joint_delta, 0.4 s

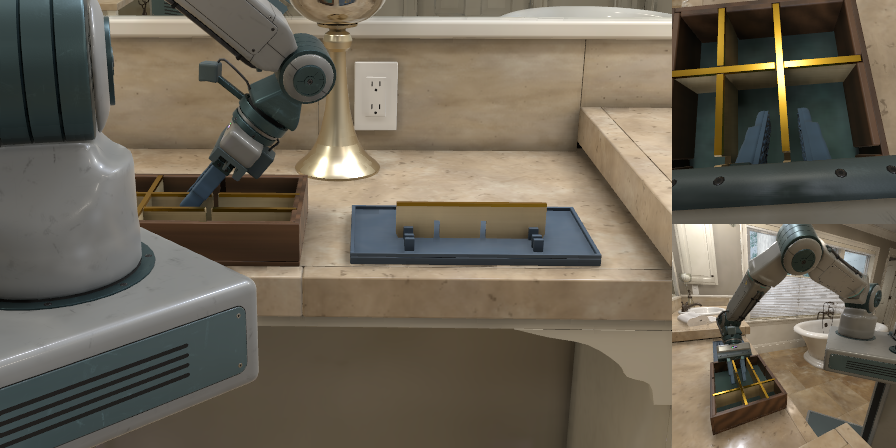R joints 120 -68 132 96 -97 -86 -162, 433 348 47, -46 45 -76, 69 72 1, 26. Torso joints 564. Base. Camera -275 -705 463, 63 70 -34, 74 -67 0

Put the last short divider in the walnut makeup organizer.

R496551477518467482524500
